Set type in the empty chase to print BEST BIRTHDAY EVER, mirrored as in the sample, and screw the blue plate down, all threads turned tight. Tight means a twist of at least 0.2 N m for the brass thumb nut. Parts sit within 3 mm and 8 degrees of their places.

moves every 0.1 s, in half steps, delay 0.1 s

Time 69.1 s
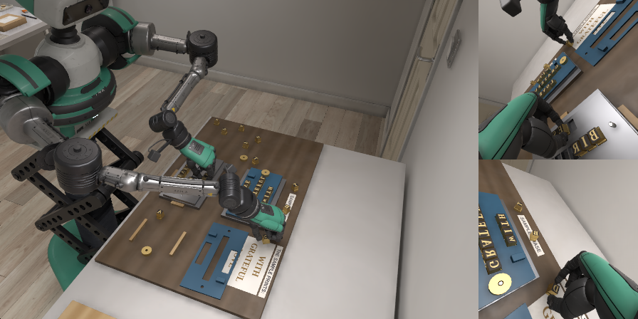C540 R529701412499600500598501519011t515528624i515566625m506543574r490540566l479539560e423639407 L484698465508598519406501534003t515466624i516441625m507455563r490457556l478458551e479631546

L500500500502498499500
hold
L500500500500500500500
Rt500505500i501496500 Lt501494499i501506499
Lt500499500i500500501
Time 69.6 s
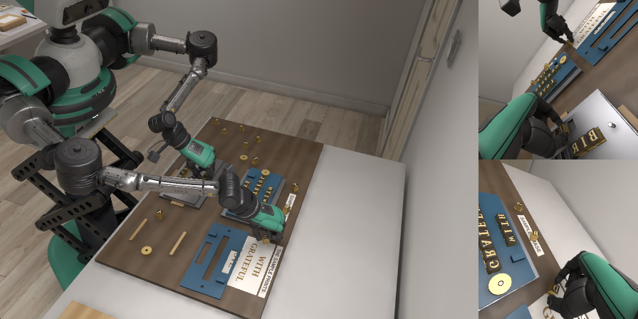C540 R529701412499600500598501519011t515528624i515566625m506543574r490540566l479539560e423639407 L484698465508598519406501534003t515466624i516441625m507455563r490457556l478458551e479631545

Ri500496500 Lt500501500i500499500
Rt499504500i500496500 Lt500501499i500498499
Rt499504500i500496500 Lt500502500i500498499
Rt499500500i500497500 Lt500503500i499497500
Rt501503499i501496499 Lt500503500
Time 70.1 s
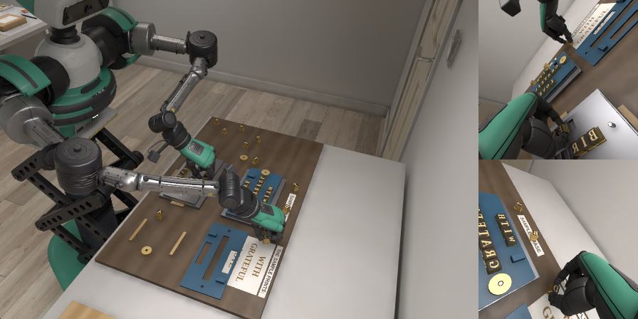C540 R529701412499600500598501519004t515534625i515561626m506543574r490540566l479539560e423639407 L484698465508598519406501534007t515468624i516439625m507455563r490457556l478458551e479631545

Rt501508497i501492497m500500497r500500498l500500498 Lt500502500i499497500m500500502r500501502l500501501
Rt502512496i502490496r500500497 Lm500501507r500502506l501502505
Rm500500497l501500497 Lm500501505r500501504l500502504
Rt501512497i501490497m500500497r500500497l501501497 L500490500m499501507r500503505l501501506
Rt501511497m500500497r500500497 L500474500m499500505r500502504
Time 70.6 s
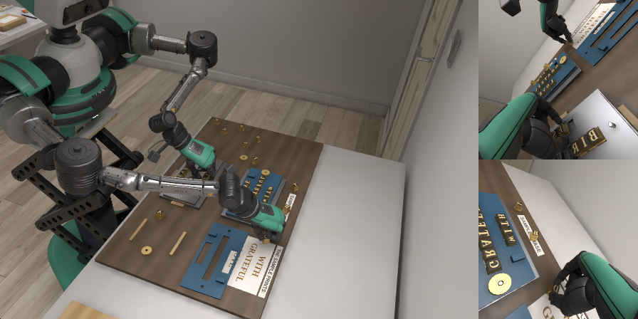C540 R529701412499600500598501519002t515535624i516560625m506544571r490540563l479539557e423639407 L484698465508598519406501534011t515471624i515435626m507456568r490459560l478460554e479631545

R498486501m500500497l500500498 L504464507500502500500m500500505l501501504e503476512
R498462501m500500497r500500497l500500498 L511464519498506501500r500500502l500500502
R493442509 L525472539497512502500m500500502r500500502
R484438524500504500500m500500497r500501497l500501498 L545486564495518503500l500500501
R463452547498512501500 L564496588493524504500r500499501e497492632
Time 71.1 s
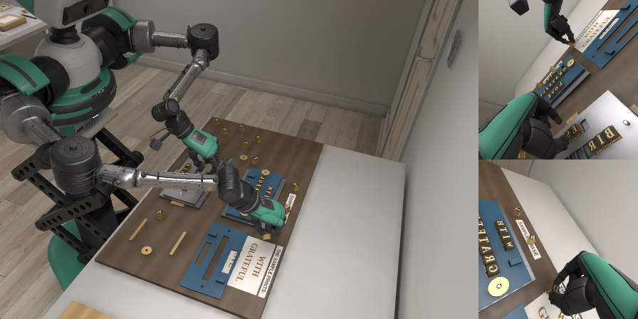C540 R528695413500600500598500519002t515535624i516560625m506544567r490540559l479540554e422636406 L487691469508598518408501538011t515471624i515435626m507457573r490461565l478461559e480627552

R441474577498520501500m500500497r500501498l500501498e457458458 L575500604491530505500r500499501e480492656
R424492599500526500500 L582500612490534506500e461496662
R415500608501530502500 L584498615491534508500e446502648
R413502612501530502500m500501499r500501499l500501499 L584498615492534510500e438502627
R414500614501530502500 L584500615492534510500e441502597
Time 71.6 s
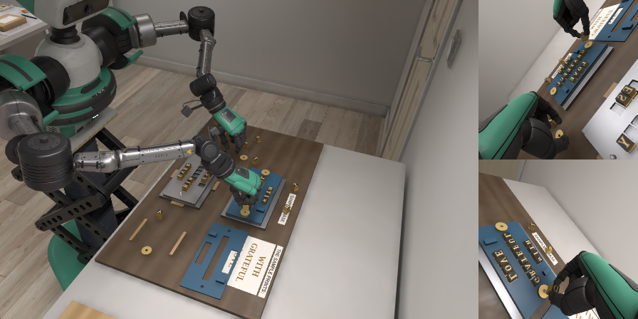C540 R513688433500600499600500500002t515535624i516560625m506544564r490541557l478541551e413627397 L506690495507599508421500562011t515471624i515435626m506457574r490460566l478461560e473626591

R416502613501530502500 L580502608492532507500e451504571
R416500613501530502500 L574498593492528507500
R416500610498530501500 L557504573494522506500
R420500605498528501500 L536518549498516504500
R434508588499524503500e550504549 L518522527500510500500
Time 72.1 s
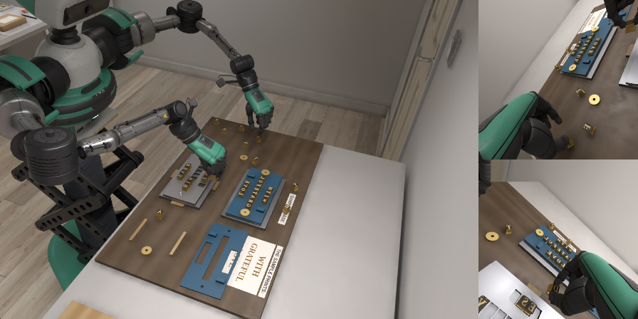C540 R490688462501600500596499472002t515535624i516560625m507545563r490542556l478542551e417625400 L526691521501600500440500580011t515471624i515435626m506457574r490460566l478461560e462627608

R453518562499516503500 L508514509500504500500
R474520534501508502500
R489512513
hold
hold
